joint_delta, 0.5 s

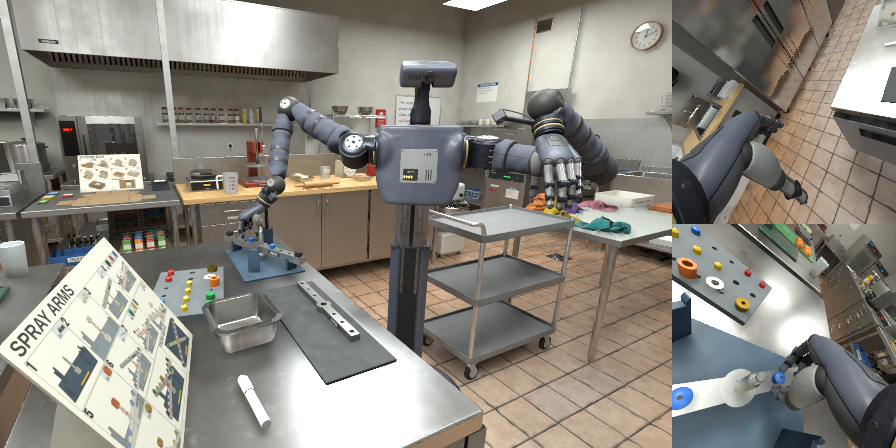R joints 38 128 -103 127 8 -35 133, 143 -607 982, -1 0 -100, 39 -92 0, 11, tips 15 28 124, 16 64 125, 7 45 63, -10 43 56, -22 42 51. L joints 80 49 -52 107 62 -97 47, 563 238 1246, 0 0 -100, -100 0 0, 96, tips 15 12 123, 21 -106 124, 4 -106 125, -13 -107 122, -28 -104 102. Torso joints 807. Base. Camera 1398 -80 1392, -95 -15 -26, -16 99 1

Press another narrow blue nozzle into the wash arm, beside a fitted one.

R410531665483648561453505t500496501i500505500m499498511r500498507l501497507 L501497499499499499501500 B500500500
